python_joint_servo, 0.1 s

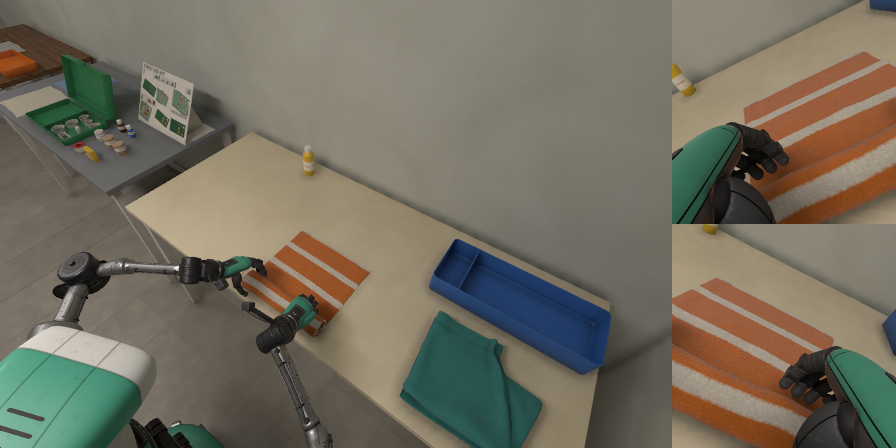R joints 94 47 -63 116 50 -76 69, 607 -77 864, 14 26 -96, 99 0 15, 68, tips 15 5 124, 21 89 125, 4 88 125, -12 89 122, -28 91 109. L joints 107 53 -77 117 56 -68 73, 609 99 866, 14 -26 -95, -99 -1 -15, 68, tips 15 -5 124, 21 -88 125, 4 -89 125, -13 -89 122, -28 -91 108. Torso joints 90. Base. Camera 304 -437 1761, 55 39 -74, 59 -80 1
right.servo_j([1.634, 0.815, -1.095, 2.028, 0.880, -1.326, 1.196])
right.gripper.move(0.068)
right.move_thumb(0.015, 0.005, 0.124)
right.move_index(0.021, 0.089, 0.125)
right.move_middle(0.004, 0.088, 0.125)
right.move_ring(-0.012, 0.089, 0.122)
right.move_little(-0.028, 0.091, 0.109)
left.servo_j([1.865, 0.934, -1.347, 2.040, 0.985, -1.183, 1.267])
left.gripper.move(0.068)
left.move_thumb(0.015, -0.005, 0.124)
left.move_index(0.021, -0.088, 0.125)
left.move_middle(0.004, -0.089, 0.125)
left.move_ring(-0.013, -0.089, 0.122)
left.move_little(-0.028, -0.091, 0.108)
torso.move(0.090)
base.move(0.000, 0.000, 0.000)

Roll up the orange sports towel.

right.servo_j([1.631, 0.821, -1.093, 2.037, 0.872, -1.321, 1.201])
right.gripper.move(0.069)
right.move_middle(0.004, 0.089, 0.125)
left.gripper.move(0.069)
